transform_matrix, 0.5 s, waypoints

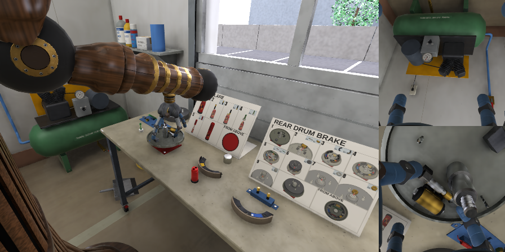R 650 156 86, -5 -1 -100, -1 100 -1, 79, tips 0 -50 178, 115 0 177, -1 48 178, -117 0 177. L 298 846 378, 17 47 -87, -73 -53 -43, 195, tips 0 110 179, 110 0 179, 0 -110 179, -110 0 179. Base. Camera 38 -654 653, 61 64 -47, 73 -69 0
right matrix: -0.999 -0.005 -0.050 0.650 -0.005 1.000 -0.009 0.156 0.050 -0.009 -0.999 0.086; gripper: 0.079; thumb: 0.000 -0.050 0.178; index: 0.115 0.000 0.177; middle: -0.001 0.048 0.178; ring: -0.117 0.000 0.177
left matrix: 0.660 -0.733 0.166 0.298 -0.706 -0.528 0.471 0.846 -0.258 -0.428 -0.866 0.378; gripper: 0.195; thumb: 0.000 0.110 0.179; index: 0.110 0.000 0.179; middle: 0.000 -0.110 0.179; ring: -0.110 0.000 0.179
base: 0.000 0.000 0.000

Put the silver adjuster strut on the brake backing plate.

right matrix: -0.998 -0.030 -0.056 0.651 -0.033 0.998 0.059 0.153 0.054 0.061 -0.997 0.089; gripper: 0.072; thumb: 0.000 -0.047 0.179; index: 0.146 0.000 0.157; middle: 0.000 0.045 0.179; ring: -0.146 0.000 0.158
left matrix: 0.659 -0.733 0.166 0.298 -0.706 -0.528 0.471 0.846 -0.258 -0.428 -0.866 0.378
